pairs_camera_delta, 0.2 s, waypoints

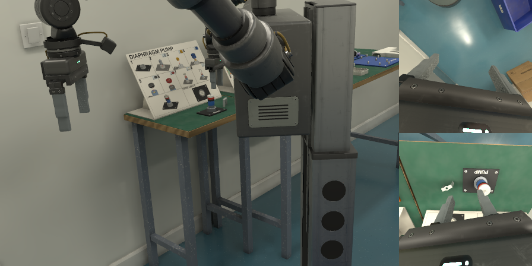R 75 -209 1960, 7 94 33, -50 31 -81, 50. L -249 -35 911, 7 94 33, -6 33 -94, 110. Base. Camera 563, -7 -94 -33

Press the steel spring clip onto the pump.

R: position x=+26 y=+16 z=+40 rotation rx=-0.4 ry=-4.9 rz=-1.6 | L: position x=+0 y=-1 z=+1 rotation rx=-0.1 ry=+0.0 rz=+0.0 | base forward=+0 left=+0 turn_left=+0.0
